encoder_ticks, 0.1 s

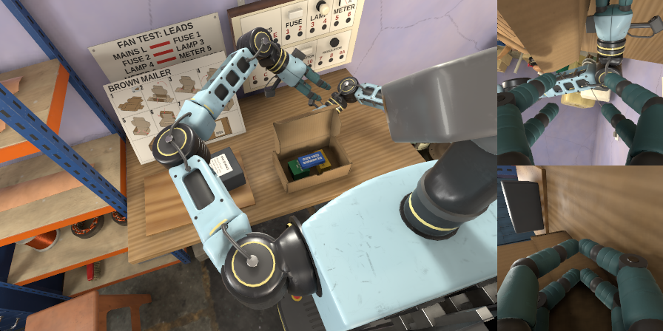R joints 59 28 -72 58 -55 71 -92, 525 -41 823, -19 83 -53, 12 -52 -85, 0, tips 18 -8 130, 19 5 131, -19 6 131, -19 -6 131. L joints 91 22 -79 75 -58 69 54, 512 -68 1051, -13 -71 -69, 98 0 -18, 47, tips 19 32 131, 19 -32 131, -19 -32 131, -19 32 131. Torso joints 652. Base. Camera -27 224 1559, 57 -6 -82, -28 -95 -12
2721,2365,1229,2709,1427,2852,998,0,18,-8,130,19,5,131,-19,6,131,-19,-6,131,3080,2293,1149,2902,1384,2837,2668,47,19,32,131,19,-32,131,-19,-32,131,-19,32,131,652,0,0,2048

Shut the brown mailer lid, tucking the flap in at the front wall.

2721,2365,1229,2709,1427,2852,998,0,18,-5,130,19,1,129,-19,2,129,-19,-2,129,3063,2325,1137,2975,1364,2798,2691,47,19,32,131,19,-32,131,-19,-32,131,-19,32,131,652,0,0,2048
